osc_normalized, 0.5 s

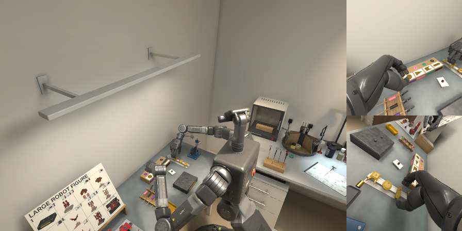R 532 -215 823, 0 3 -100, 0 100 3, 53, tips 15 13 124, 24 81 126, 6 81 125, -10 40 66, -22 39 60. L 485 114 944, 13 -48 -87, -98 7 -19, 7, tips 16 -37 122, 23 -58 124, 6 -59 124, -10 -40 65, -21 -39 59. Base. Camera -230 941 1961, 50 -72 -48, -82 -57 0

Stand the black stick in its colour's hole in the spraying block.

[0.000, 0.000, 0.000, 0.000, 0.000, 0.000, -0.11, 0.000, 0.000, 0.000, 0.000, 0.000, 0.000, 0.000, 0.000, 0.000, 0.000, 0.000, 0.000, 0.000, 0.000, 0.000, -0.078, 0.359, -0.230, 0.530, -0.052, 0.175, 0.64, -0.002, 0.042, 0.014, 0.007, -0.033, 0.011, 0.000, -0.020, 0.008, -0.003, 0.000, 0.008, 0.000, 0.000, 0.000, 0.000, 0.000, 0.000]
